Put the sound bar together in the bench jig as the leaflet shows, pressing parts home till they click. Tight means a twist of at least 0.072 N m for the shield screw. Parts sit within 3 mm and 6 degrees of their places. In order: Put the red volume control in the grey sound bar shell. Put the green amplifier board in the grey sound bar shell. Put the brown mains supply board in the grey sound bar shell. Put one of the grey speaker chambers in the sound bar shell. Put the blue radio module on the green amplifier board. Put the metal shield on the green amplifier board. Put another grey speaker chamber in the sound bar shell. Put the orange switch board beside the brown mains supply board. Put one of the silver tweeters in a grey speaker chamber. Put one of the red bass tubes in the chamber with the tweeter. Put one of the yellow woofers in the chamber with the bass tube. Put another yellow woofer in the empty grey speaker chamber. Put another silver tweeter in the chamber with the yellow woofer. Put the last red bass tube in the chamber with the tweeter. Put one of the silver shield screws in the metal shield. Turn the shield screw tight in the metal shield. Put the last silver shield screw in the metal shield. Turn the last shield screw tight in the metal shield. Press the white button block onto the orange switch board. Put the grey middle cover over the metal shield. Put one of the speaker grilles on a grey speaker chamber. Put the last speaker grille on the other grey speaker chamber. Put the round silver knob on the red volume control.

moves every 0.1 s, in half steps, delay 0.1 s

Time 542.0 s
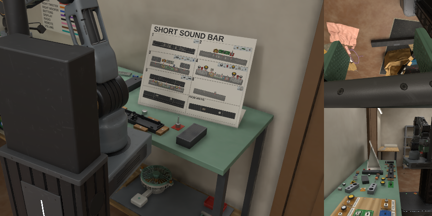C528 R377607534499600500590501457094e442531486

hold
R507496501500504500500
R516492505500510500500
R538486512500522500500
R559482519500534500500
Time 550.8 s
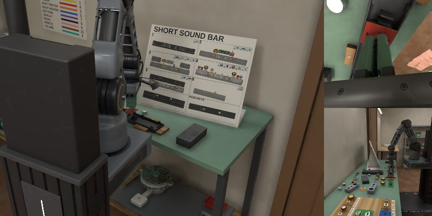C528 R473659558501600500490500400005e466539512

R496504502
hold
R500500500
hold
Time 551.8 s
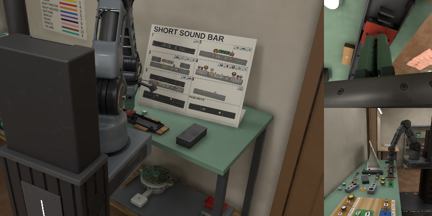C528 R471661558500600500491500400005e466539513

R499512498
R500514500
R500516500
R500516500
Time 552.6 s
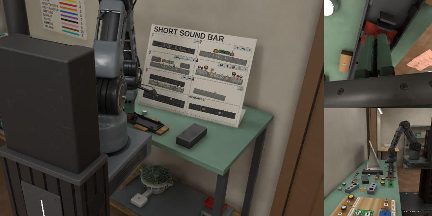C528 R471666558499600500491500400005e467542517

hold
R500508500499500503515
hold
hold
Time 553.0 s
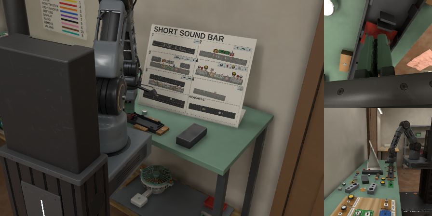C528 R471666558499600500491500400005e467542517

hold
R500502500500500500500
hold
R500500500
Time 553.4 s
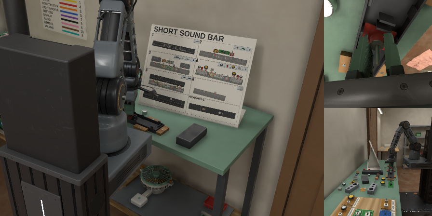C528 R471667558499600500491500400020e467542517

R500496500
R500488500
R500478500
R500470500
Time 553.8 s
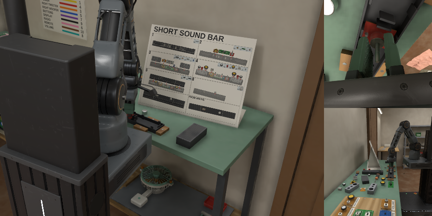C528 R471665558499600500491500400020e467542517

R500464500
R502464499
R502468499
R500476500
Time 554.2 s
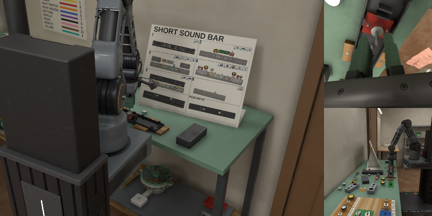C528 R471657558499600500491500400020e466538511

R500484500
R500492500
hold
hold
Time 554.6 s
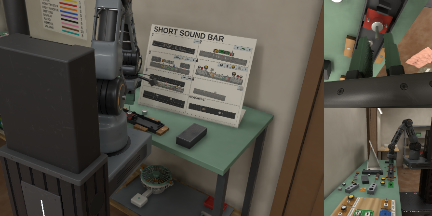C528 R471654558499600500491500400020e466536508

R490498507500502500500
R477496516501504502513
R459494530500506504500
R442494541501510506500
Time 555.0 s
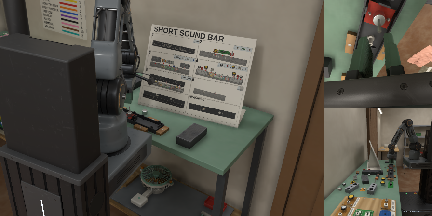C528 R468654560498600500489500401020e465537508

R424498553502514508500
R412498561503516510500
R410500565501516511500
R408502565502516513500
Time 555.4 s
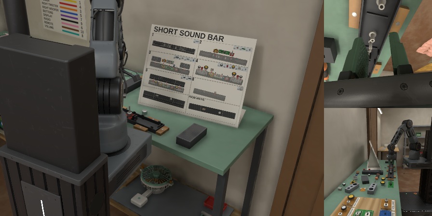C528 R451653572492600502479500402033e459539514

R408506565504516512500
R407506564505516509500
R408506565505516509500
R408506565504516512500
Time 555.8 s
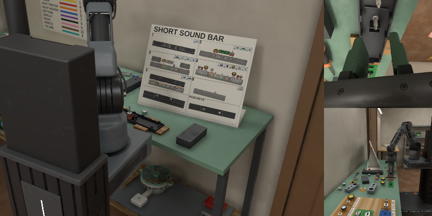C528 R434654584486599504469500405033e452546522

R409506567504516512500
R409508567505516511500
R409508567507516510500
R408510565507516510500
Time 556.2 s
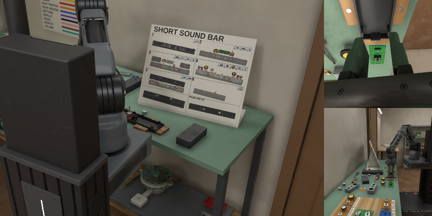C528 R411656599479597510457500410033e444555529

R410510565507516510500
R412512565505516511500
R421514561506516508500
R433514550505512506500
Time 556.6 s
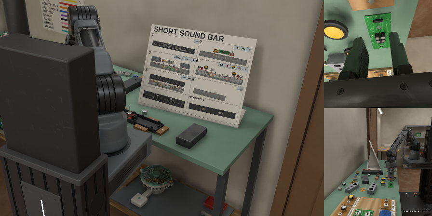C528 R392658613474595516447499415033e435568536

R453510535505508504500
R473508523504506503500
R488504511
R497502504501500502500
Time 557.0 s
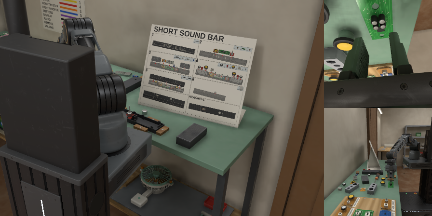C528 R383660619473594520442500419033e430579539

R501500502501500502500
hold
hold
R498504501
R495512503
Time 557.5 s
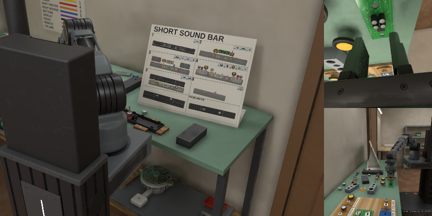C528 R383661619472594520442500419033e430579540

R492524502
R492534502
R492536502
R494534501
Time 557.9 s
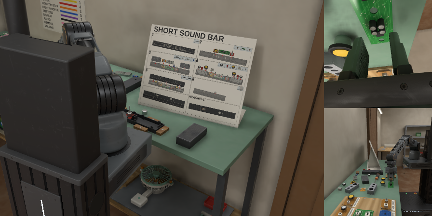C528 R381664620472594520442500419033e429583541

R498524501
R501514502
hold
R500502500
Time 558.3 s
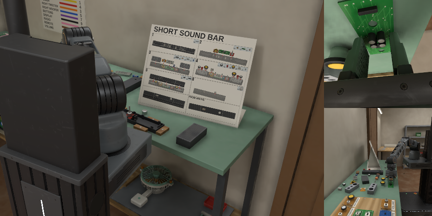C528 R380670620472594520442500419033e428587542

hold
hold
R501502497500502500467
hold
R501500497500500500500
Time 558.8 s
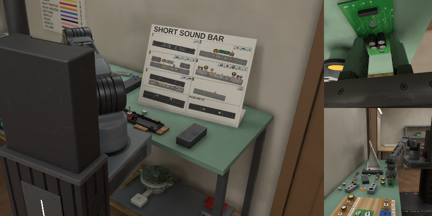C528 R380671620472594520441500419033e428587542

hold
R502494499
R504488498
R515476490
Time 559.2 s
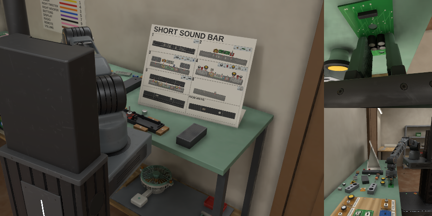C528 R380671620472594520441500419022e428587541

R528466481
R545458470
R560456460
R574460451
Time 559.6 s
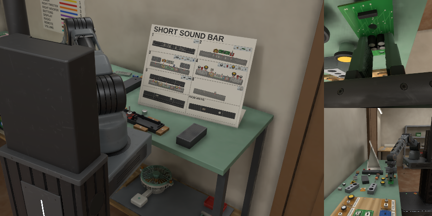C528 R385665617472594520441500419021e431576539

R580468445
R583476442
R584482441
R587486442
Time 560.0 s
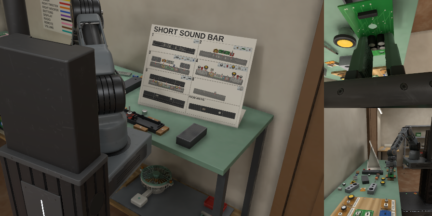C528 R400658607472594521441500419021e440559531

R587488442
R586490440498498501500
R586492440
R586496440
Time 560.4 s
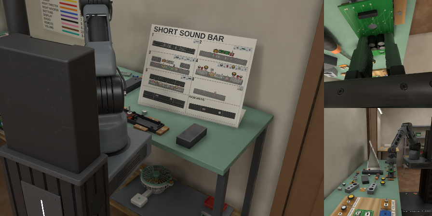C528 R419655594472594521441500419021e449548524

R586502440
R585508443
R582514444
R570522453
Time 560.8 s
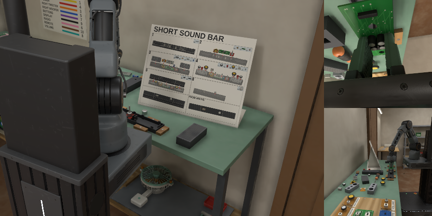C528 R440654580472594520442500419021e458542517

R555524463
R536520475
R520514487
R511510495
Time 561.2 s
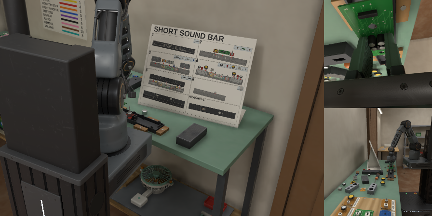C528 R451658572472594520442500419021e464541516

hold
hold
hold
R500502500
R501506497
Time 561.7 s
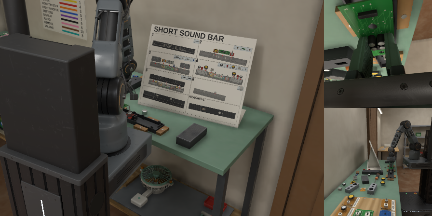C528 R453660571472594520442500419021e464541516

R501510497
R502512499
R500514500
R500514500
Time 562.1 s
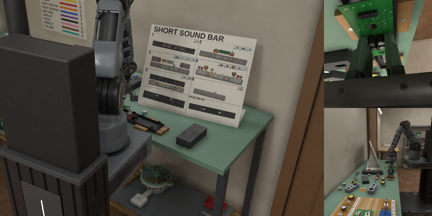C528 R454662570472594520442500419021e465542518

R500510500
R502508499
R500506500
R500504500
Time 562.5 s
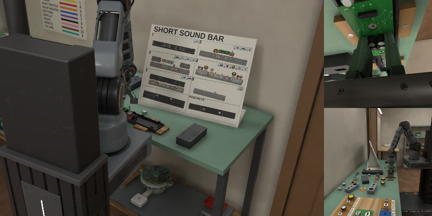C528 R454665570472594520442500419021e465543519

hold
hold
R500502500
R500504500
R500508500
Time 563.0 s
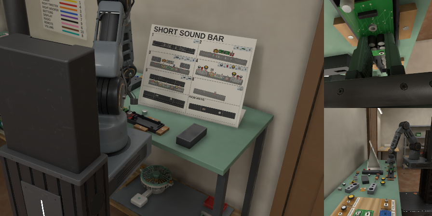C528 R454665570472594520442500419021e465544520

R500512500499502498500
R500516500
R500514500
R502510499
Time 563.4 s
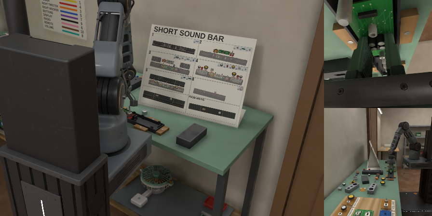C528 R454668570473594519441500419021e465545522

R502506499
R499506498500500500500
R499506498
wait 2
R499506498500500500510
hold
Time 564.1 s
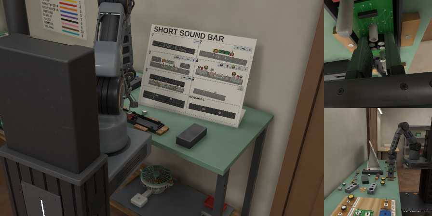C528 R454669570473594520441500419021e465546523

hold
hold
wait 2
R500502500
R500496500
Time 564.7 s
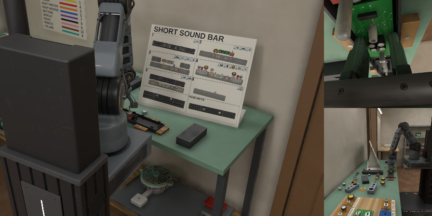C528 R454669570473594520441500419030e465546523

R500484500
R500472500
R500460500
R500454500
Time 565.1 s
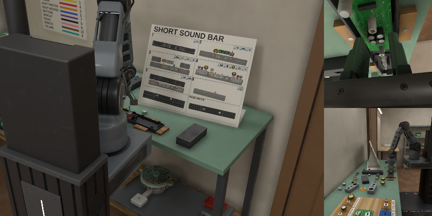C528 R454665570473594520441500419031e465544520

R500452500
R500458500
R500468500
R500478500
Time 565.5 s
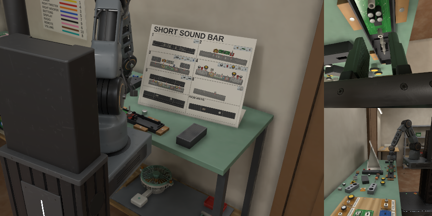C528 R454655570473594520441500419031e464539513

R500488500
hold
hold
R501494506499500498500
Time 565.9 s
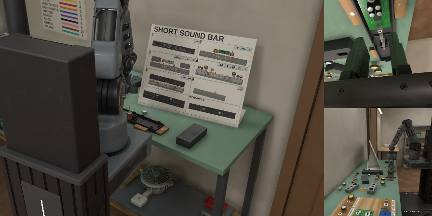C528 R454653570473594520441500419031e464538510

R503484514495500496500
R507474528493500490500
R510470542490500485500
R511468557485500479500
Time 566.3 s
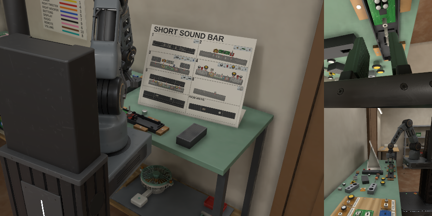C528 R454650573476596517441500419031e463537510

R512468568481502476500
R513476565483502475500
R512488554486502478500
R509496538490502485500
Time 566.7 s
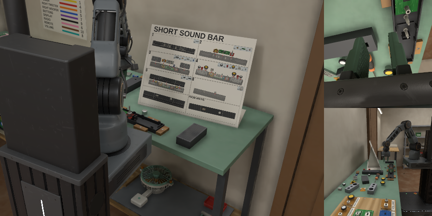C528 R457644586492600505441500419031e461542517

R506502524494500492500
R504502512
hold
hold
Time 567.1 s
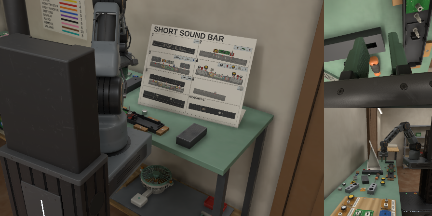C528 R458643593500600500441500419031e460546522

hold
B499500502
B497500510
B495500522
R497500499 B492500534
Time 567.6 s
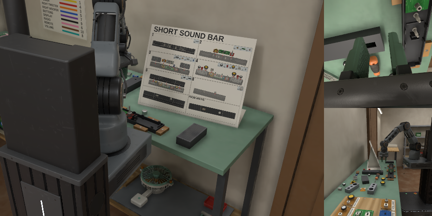C528 R458643592500600500441500419031e459546522

R497500499 B489500544
B486499553
B484499561
R497500499 B482499567
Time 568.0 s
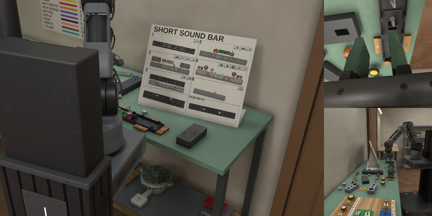C528 R438643587500600500452500412031e450546518

B480499572
B479499577
B479498580
B479498581
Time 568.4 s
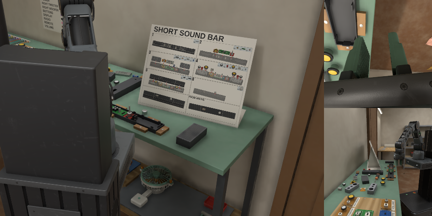C528 R409643573500600500471500404031e435546508

B479498579
B480498575
B481498572
B482499566
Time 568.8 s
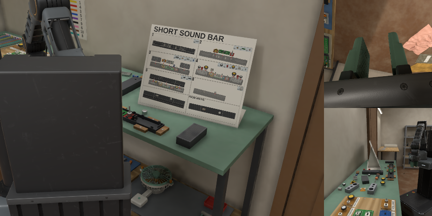C528 R380643550500600500495500400031e421546493

B484499558
B486499551
B489499542
R501500502 B492499531
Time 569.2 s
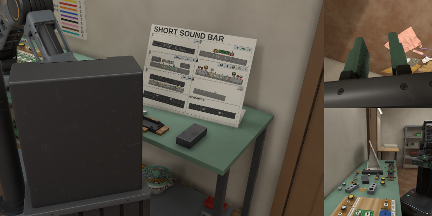C528 R364643531500600500511500401031e413546480

B495500520
R501500503 B497500510
B502500507
B510500512
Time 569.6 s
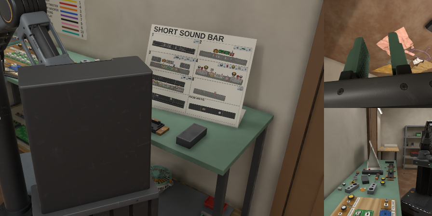C528 R357643521500600500520500402031e410546475

B519500524
B528501537
B535501548
B542502556
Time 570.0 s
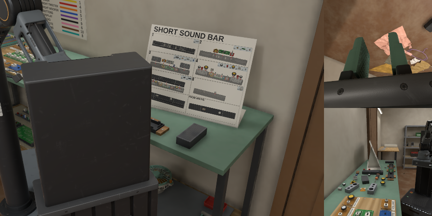C528 R349643521500600500525500403031e405546479

R498500499 B548503563
B554503570
B558504574
B561505579
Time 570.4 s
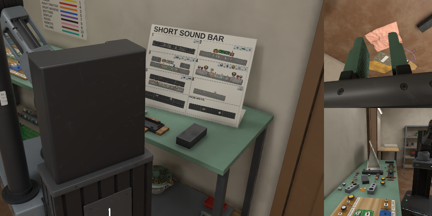C528 R325643519500600500542500409031e387546487

B563505582
B563505580
B563505579
B562505578
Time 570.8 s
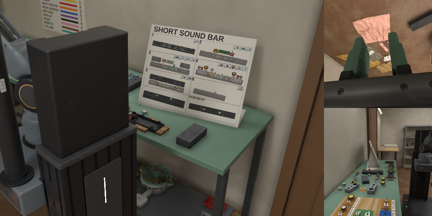C528 R294643509500600500563500422031e363546493

B559505573
B554504567
B549503560
B544503553
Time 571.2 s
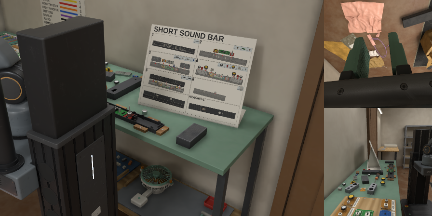C528 R268643494500600500579500438031e338546494

B537502546
B529502535
B521501524
R501500502 B512501514
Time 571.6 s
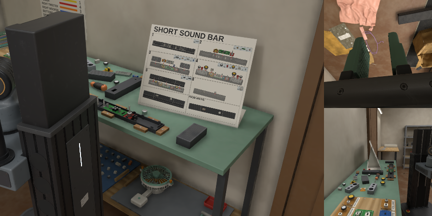C528 R253643481500600500587500450031e323546491

R501500504
B501501498
B502501493
B504501486
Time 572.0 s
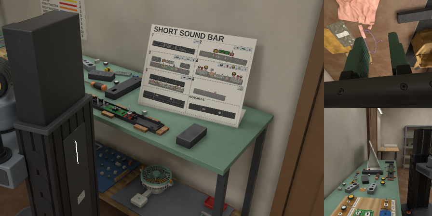C528 R251643480500600500588500452031e320546491

R498500501 B506501479
B507501472
B508501466
R501500502 B509501460
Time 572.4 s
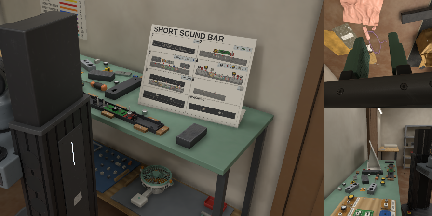C528 R248643488500600500585500447031e317546495

B511500454
B513500448
R499500503 B514500443
R499500503500502500500 B515500439
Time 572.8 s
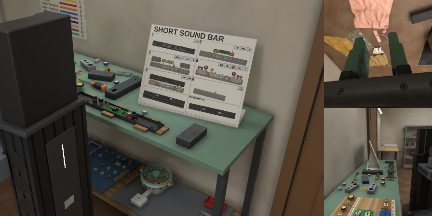C528 R244643507500600500578500437031e314546505

B516500433
B517500428
B518499423
B519499420
